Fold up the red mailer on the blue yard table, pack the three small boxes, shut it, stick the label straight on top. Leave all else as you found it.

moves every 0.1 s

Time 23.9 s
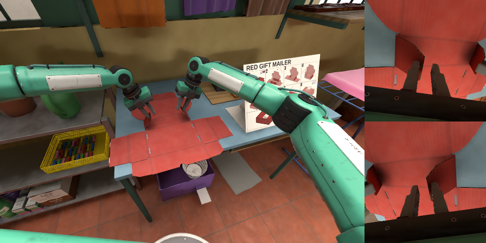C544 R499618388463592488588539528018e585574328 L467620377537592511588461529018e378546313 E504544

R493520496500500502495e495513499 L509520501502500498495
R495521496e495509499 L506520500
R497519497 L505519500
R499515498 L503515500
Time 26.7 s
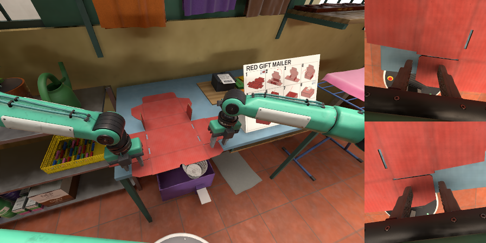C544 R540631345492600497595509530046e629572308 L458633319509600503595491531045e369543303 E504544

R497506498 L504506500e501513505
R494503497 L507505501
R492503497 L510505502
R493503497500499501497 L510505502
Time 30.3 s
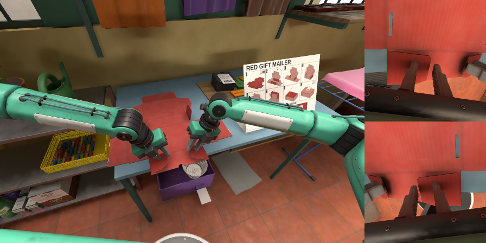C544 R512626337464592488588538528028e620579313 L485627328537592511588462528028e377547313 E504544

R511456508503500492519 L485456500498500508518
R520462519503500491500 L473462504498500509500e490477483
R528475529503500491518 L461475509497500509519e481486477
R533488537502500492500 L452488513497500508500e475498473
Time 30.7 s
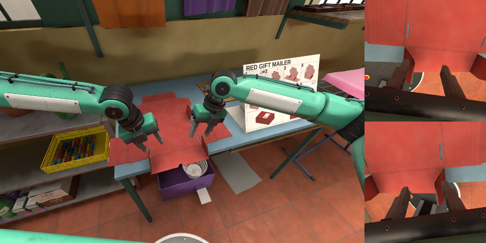C544 R520611345475596492592526529065e620568315 L474612330526596508592473530065e372538306 E504544

R534496540502500493519 L449495514498500507518e475505473
R535499541502500493500 L447499514498500507500e476508473
R535500540502500493518 L448500514498500507518e479508475
R534504540502500493500 L449503513498500507500
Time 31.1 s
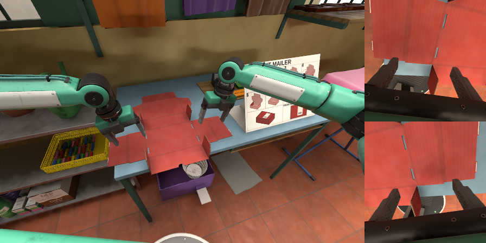C544 R534610362485599495594516530101e621564315 L452611336517599505594483530101e362541293 E504544

R532510537503500494504 L452509513498500507504
R523525527503500495500 L465525510499500506500
R514538515e498512501 L481538506
R505540505e497515501 L493540502500500502500e503510508
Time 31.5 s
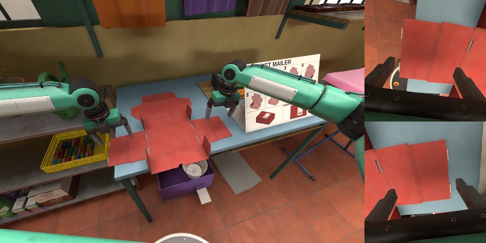C544 R544620374491600497595509530105e620567315 L438620340510600503595490530105e357546288 E504544

R502532501 L498532500
R500522498 L501521499
R500515498 L502515498
R498509498 L503508500
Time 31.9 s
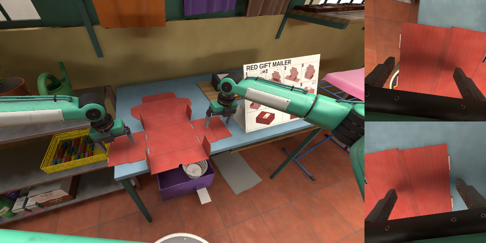C544 R544631374491600497595509530105e620572315 L437632340509600503595491530105e358549291 E504544

R497506498 L504506500
R494503498 L507503501
R492503497 L508501502
R492503496 L506500502
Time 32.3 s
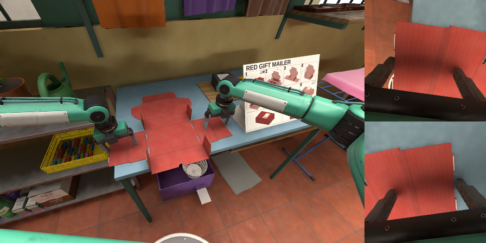C544 R542632374493600498595507530107e618573316 L439634341509600503595491531105e359550294 E504544

hold
R494502497499499502500
R495502497
R495501497 L502498499
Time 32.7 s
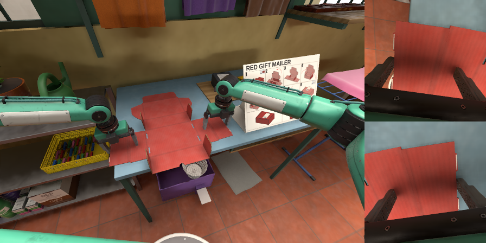C544 R542632374494600499595506530107e618572316 L440634341508600503595492531106e360550294 E504544

R496498497 L503495500
R497494498 L505491501
R497489498 L506488501
R495486497 L507486500
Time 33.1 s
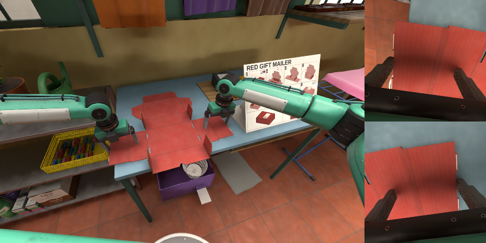C544 R543630374493600498595507530108e619572315 L440631341508600502595492531107e360549294 E504544

R492485496 L508485501
R489485495 L509484502e506491505
R487485495499500503500 L511484503501500497500
R487486495499499504472 L512486503501500496473
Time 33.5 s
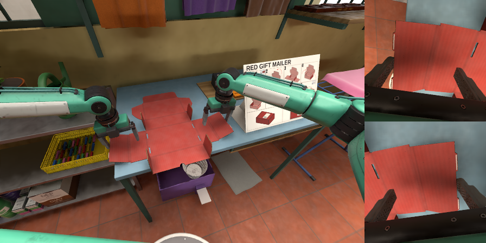C544 R541624374493600498595507530109e618569316 L442625342507600502595492531108e361545295 E504544

R491490496498499506500 L507490501502500495500
R495496497497499508460 L502494500503500493460
R502500500497500507472 L496499499502500493473
R507497501499500506467 L493498497502500494465
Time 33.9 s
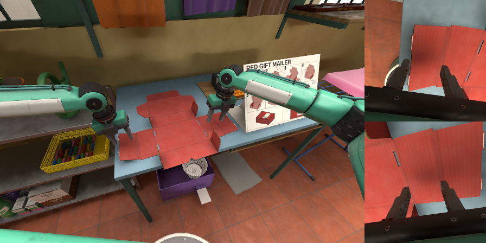C544 R540622373487599495594514530054e619570315 L443622342514599504594486531054e359546291 E504544

R508497500499500506500e509501494 L494498495502500495500
R507500500499500505480 L495500496502500495480
R503501501499500505500 L498501499501500495500
R498501499499500504500 L502501500501500495500
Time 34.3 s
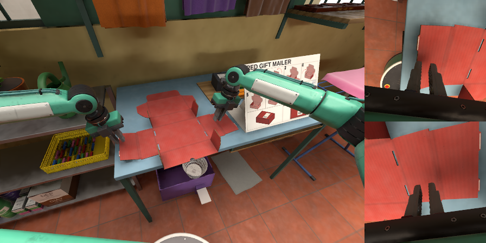C544 R542621374479598494593522530013e622570314 L440622341521598507593478530013e355549286 E504544

R494501497499500503500 L508501502
R490501495 L512500502
R489500495 L512499503
R491499496500500500523 L509499502500500500523
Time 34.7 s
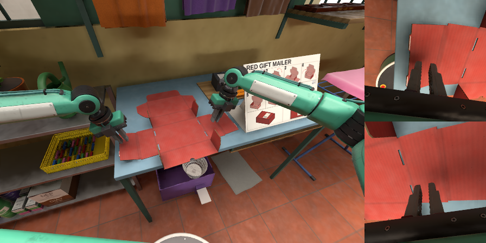C544 R538622373477597493592524530013e621572314 L444623342523597507592476530013e356549288 E504544

R497497498501500498500 L503497500500500502500
R504494500501500496539 L497494497499500504539
R512490502502500494500 L490490495498500506500e502491501
R515485503503499492523 L486485494498501508522
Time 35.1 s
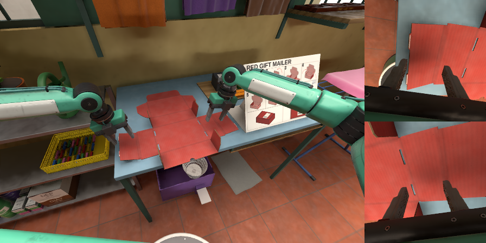C544 R539620373482598494593519530062e620569315 L443621342519598506593481530063e357547289 E504544

R509473500503494493500 L493473494499506508500
R499465496503488496505 L504464494500512506505
R489469497503484497500 L513469494501516505500
R482482499502483498500 L518481494502518504500
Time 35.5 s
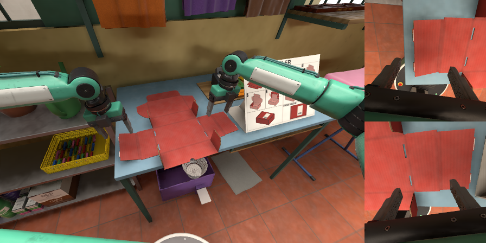C544 R540609373490599497589511544085e618563316 L443609340510599504598489516084e359542291 E504544

R476492502501482498500 L521492494502518504500e517486518
R474498505501482499500e475495513 L522497494502518504500
R473500505502482499500 L523499493503518504500
R474500505502482499497 L523499492503517504500
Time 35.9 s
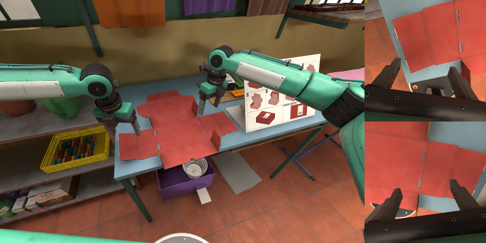C544 R529607374493600497575508566085e608560321 L452607338505600505599495490084e366537297 E504544

R473500504502482499500 L523499492503517504500
R473500505502482499500 L523499493502517504497
R473500505502483499500 L523499493502518504500
R473500505501483499500 L523499493503518504500
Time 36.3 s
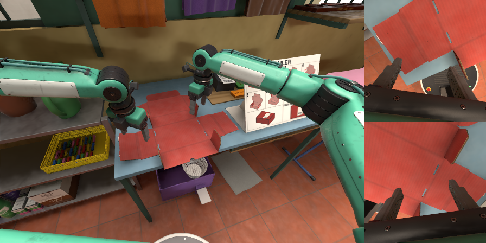C544 R517607377496600497556505583082e597560326 L462607335501600508594502465081e374533305 E504544

R474500505501482499500 L524499493503518504500e525490518
R473500505502482499500 L524499493503517504500e527490518
R474500506502482499500 L523499493502517504500e527492517
R474500506502482499500 L523500493502518504500e525494516
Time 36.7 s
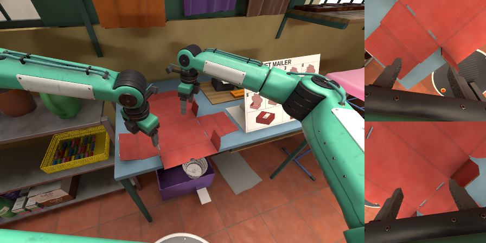C544 R506608379498600498532503595082e585560329 L471607333497599512582509443081e384529312 E504544

R474502505502482499500 L523501494503518504500
R475504505502483499500 L523503494503517504500
R479510505501483500500 L523509493502517504500
R483517506501482500503 L522515493502518504505
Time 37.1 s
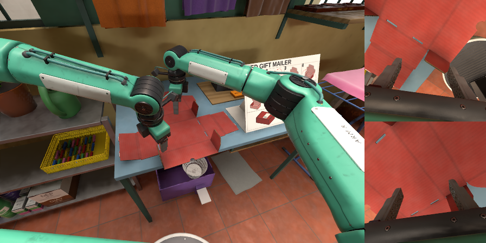C544 R496610382500600499507501600082e573560330 L481609331495599516564516424081e396528319 E504544

R486525507501482500500e481511501 L522522494502518504500
R489528507501482500500 L521526494503517505500
R491528505501484500500 L519527494502516504500
R492525504500486500500 L517524495502514503504e525511513
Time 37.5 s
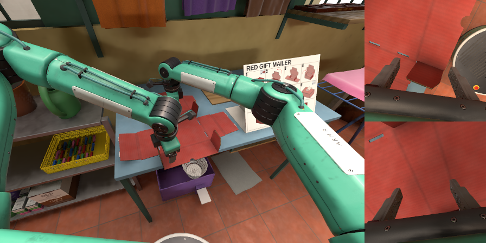C544 R490622385500600500481500598085e566566330 L489620329493598521542522412086e408532327 E504544

R493518504500489501500 L513518496501511502500e520508509
R495512502501492501500 L509511496501508502500
R499505500501496500500 L505505497501504501500
hold
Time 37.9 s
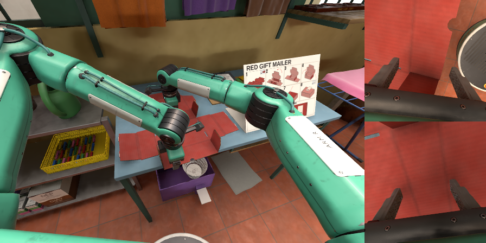C544 R488627386500600500469500595085e563569330 L493625327493597523530524408090e414534329 E504544

hold
hold
R507502504500499500500 L510502505500499500500
R513505509500498500500 L519506510500498500500
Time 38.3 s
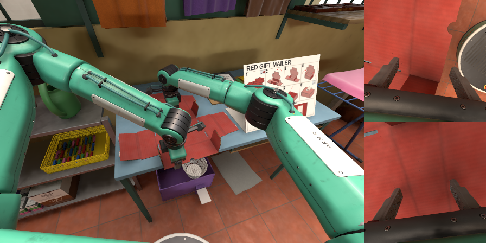C544 R490628388500600500468500595085e564569330 L496626329493597523531524408090e416534330 E504544

R518507512500497501500 L523508512500497501500
R517507510500497501500 L522507511500497501500
R511508506 L514508507500498500500
R503509501501499500500 L504511503
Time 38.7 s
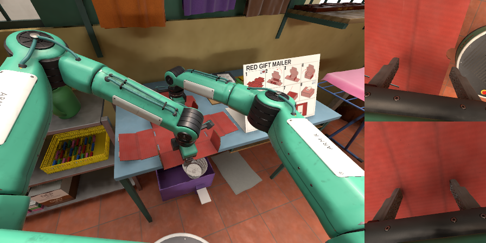C544 R495632391499600500466500594085e565571330 L502630333491597522534524409090e424537333 E504544

R500510499 L498512502
R499510498 L498511504
R500511498 L497507508e498503500
R500512498e496503501 L496503511
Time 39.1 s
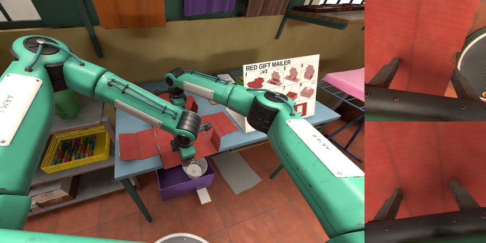C544 R495632392500600501465499594084e565572331 L501634336492597522534524409092e424540334 E504544

Re498504500 L497500509
hold
R500512498500500500503
hold
hold
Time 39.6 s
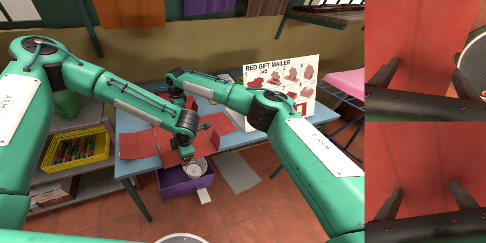C544 R495632393500600501465499594084e565572331 L501634337492597521533522408093e423540335 E504544

hold
L499496504
L499493503
R500512499 L499489503
L498485505
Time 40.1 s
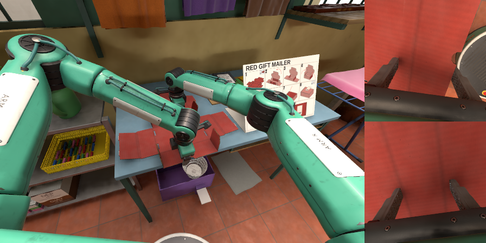C544 R495632393500600501465499594084e565572331 L501632336492597521533523409092e422539334 E504544

L498482507500500500500
R500512498500500500500 L497481510498500499500
L495481514496499498500
R500512498500500500500 L494481518495499498507
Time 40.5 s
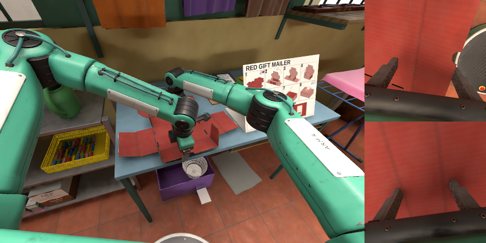C544 R495632393500600500466500594084e564572331 L500625338494598516533517407094e418537333 E504544

L493484522495499497500
L493489524494499497500
L493495522493499497500
L494501520492499497500e490509499
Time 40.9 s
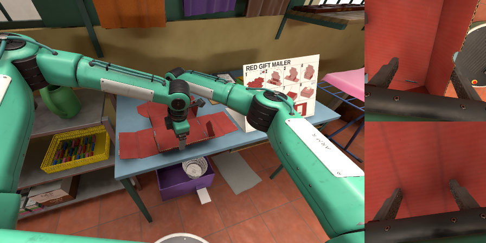C544 R495632393500600501466499594084e565572331 L497620346498600506534506406092e411538331 E504544

L495511517492499497500
L495519515493500497507
L496524510496500498500
L498525506
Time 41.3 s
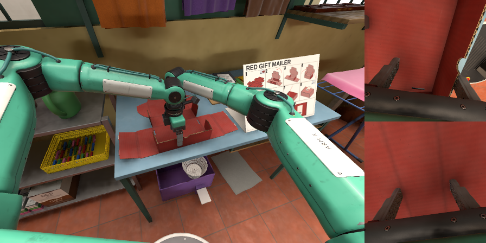C544 R495632393500600501466499594085e565571331 L496626351502600495534494406089e409545331 E504544

L499521502
R500510497 L500516501
R500499497 L500513501
R503488499 L500512501e503505502
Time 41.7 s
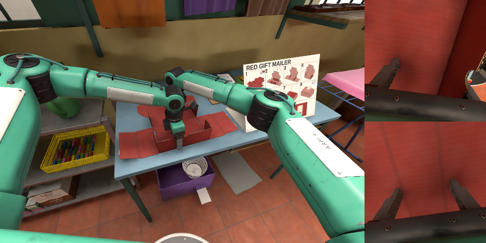C544 R495632392500600500466500594087e565571330 L495633352502600496534496406088e410548332 E504544

R517479505 L500513500e503505502
R533478512 L500515499497500500500
R544488516 L500515499
R543496516
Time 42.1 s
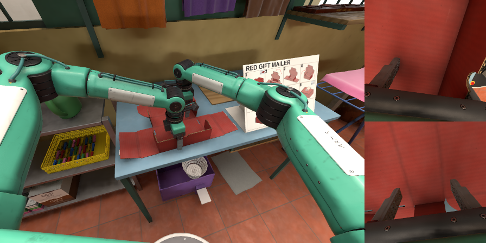C544 R506625397500600501466499594087e573568331 L495634353501600499535499406088e411547333 E504544

R535500513
R524501509e511498499
R512500505
hold
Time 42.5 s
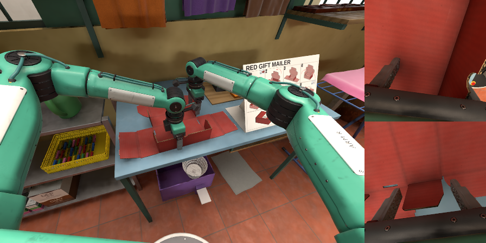C544 R517625401500600500466499594087e578567331 L495633352500600500535499406088e411547333 E504544

hold
hold
R501501501
R501501500
R503501497
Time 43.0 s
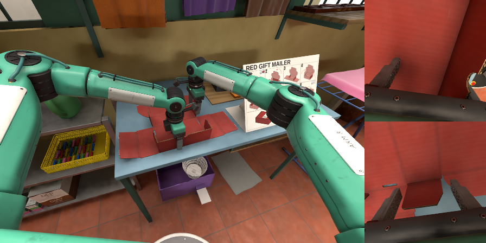C544 R517625401500600501466500594087e579567331 L495633352500600500535499406088e411547333 E504544

R505501494499501500500
R506501492
R504499492
R503494492
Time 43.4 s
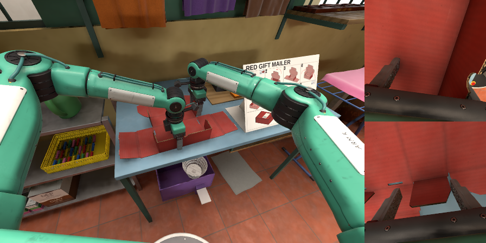C544 R519625398500600500466500594087e583568330 L495633352500600500535500406088e411547333 E504544

R503490492499500499505
R504489489497500499500
R505488486495500499507
R506488483494500498500
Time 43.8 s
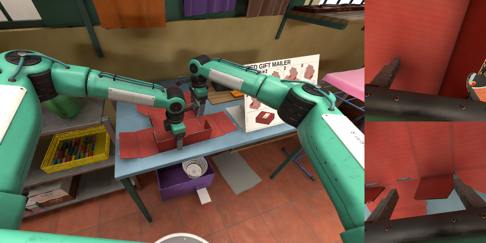C544 R520620394501600498467502594100e586565329 L495633352500600500535500406088e411547333 E504544

R506488480494500498504
R507490478494500498500
R508493477494500498500e511495497 Le499514502
R508497477e512495497
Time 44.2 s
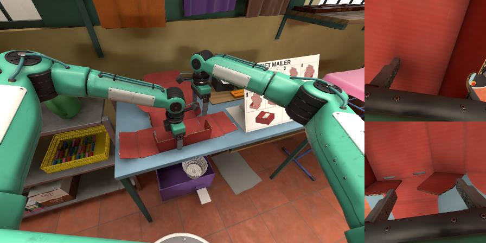C544 R522614387503600493467507594106e591563328 L495633352500600500535500406088e411547333 E504544

R508500477e515501496
R508504478497500499503e514503496
R507507480
R506509482
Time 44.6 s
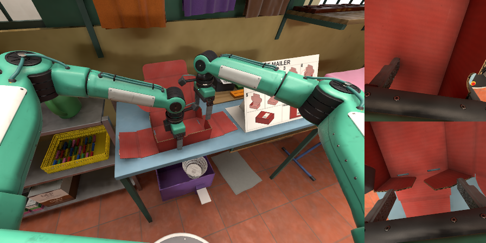C544 R525612379503600494467507594109e598561327 L495633353500600500535500406088e411547333 E504544

R506510484
R505511486
R504512489496499499489
R502512493498499500500
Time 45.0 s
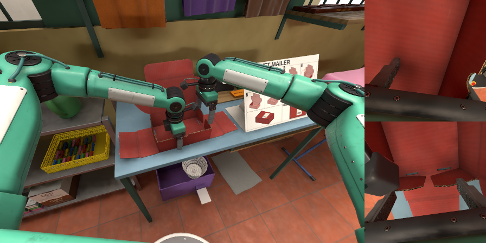C544 R527613374503600494467507594108e602562325 L495633353500600500535500406088e411547333 E504544

R501513497500500501477
R500511499502500501500
R500509501503500501492
R500510501502500501500
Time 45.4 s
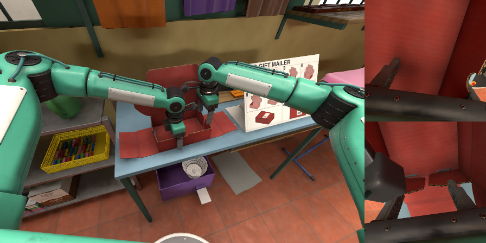C544 R527615373500600499467501594077e605564324 L495633353500600500535500406087e411547333 E504544

R501510500501500500500
hold
R501511499
hold
hold
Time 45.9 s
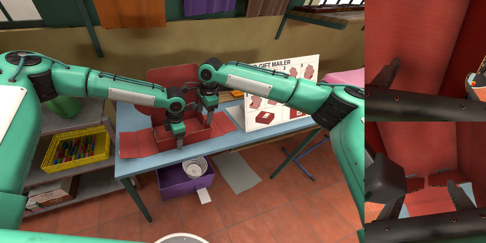C544 R527615374500600500467500594076e606564324 L495633353500600499535499406087e411547333 E504544

L500504497495500498505
L501491497
R501510499 L500472498e494488496
L500455498497500499497
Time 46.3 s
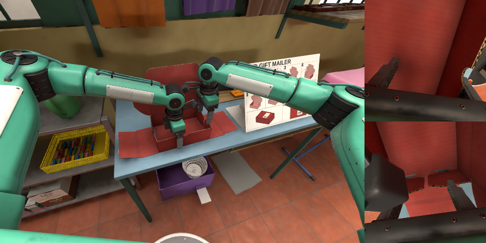C544 R527615373500600500467500594076e606563323 L495629351502600496535496406092e409545331 E504544

L497448497499498499500
L491453498501494499492
L481469498504487497500e475483485
L472487498505480495491e465490481
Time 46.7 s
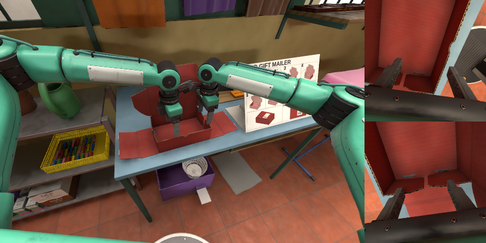C544 R527616373500600501467499594076e606563323 L491611351504600499543497410081e402536326 E504544

L466498498506477494500
L465500498507477495492
L466501498507477495500
L467501498507477495491
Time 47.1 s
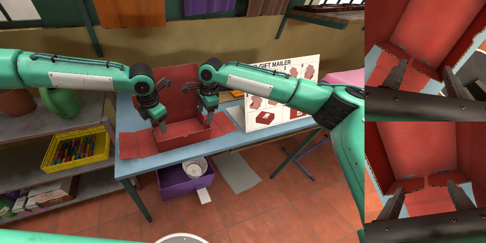C544 R527616373500600501467499594076e606563323 L477610350511599511571500429064e385536316 E504544

L466501498507477495500
L466500498507477495491e467505473
L465500499507477495500e469506472
L465501499507477495492e470508471
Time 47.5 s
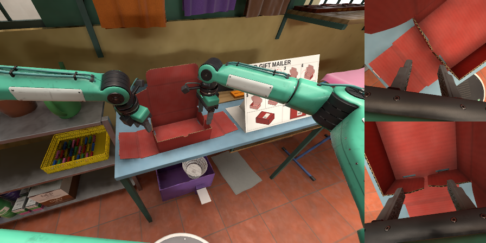C544 R527616373500600501467499594076e606564323 L463610349512596525590500457046e371538305 E504544

L465501498506477495500
L465500498506477494491
L465500498507477495500
L465500498507476495491
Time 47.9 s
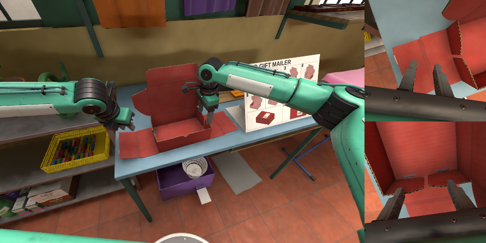C544 R527615373500600501467500594076e606563323 L448610348509592538599495489029e359544291 E504544

L465500498507476495500
L464501498507477495492e482513470
L466508498507478495500
L470516498506480496500
